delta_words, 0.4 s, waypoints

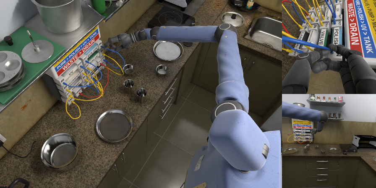R -227 1170 1145, -94 26 -22, -29 -95 10, 0, tips 0 -8 170, 15 8 173, -15 -25 119. Base. Camera 1502, 0 83 55, 100 0 0

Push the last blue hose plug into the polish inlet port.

R left 19 away 11 tipaway 0t500513492i500485492m500499500 B500500499
